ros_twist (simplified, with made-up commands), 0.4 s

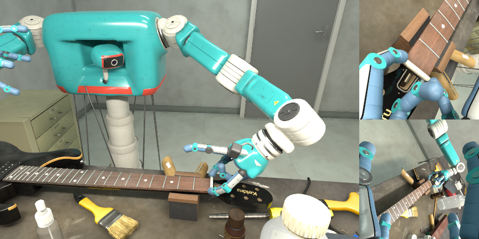R 462 -33 324, -39 86 -33, 90 44 9, 126, tips 0 -73 123, 72 0 123, 0 72 123, -72 0 123. L 536 421 83, 0 -71 -71, -2 -71 71, 66, tips 0 97 106, 28 0 124, 0 17 79, -27 0 123. Camera 967 401 430, -90 -11 -42, -12 99 -1

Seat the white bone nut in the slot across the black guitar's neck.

right_twist: {linear: {x: 0.000, y: 0.000, z: 0.000}, angular: {x: 0.00, y: 0.00, z: 0.00}}
right_gripper: {position: 0.126}
right_thumb: {thumb_x: 0.000, thumb_y: 0.000, thumb_z: 0.000}
right_index: {index_x: 0.000, index_y: 0.000, index_z: 0.000}
right_middle: {middle_x: 0.000, middle_y: 0.000, middle_z: 0.000}
right_ring: {ring_x: 0.000, ring_y: 0.000, ring_z: 0.000}
left_twist: {linear: {x: -0.001, y: -0.001, z: -0.004}, angular: {x: 0.00, y: 0.00, z: 0.00}}
left_gripper: {position: 0.066}
left_thumb: {thumb_x: 0.000, thumb_y: 0.000, thumb_z: 0.000}
left_index: {index_x: 0.000, index_y: 0.000, index_z: 0.000}
left_middle: {middle_x: 0.000, middle_y: 0.000, middle_z: 0.000}
left_ring: {ring_x: 0.000, ring_y: 0.000, ring_z: 0.000}
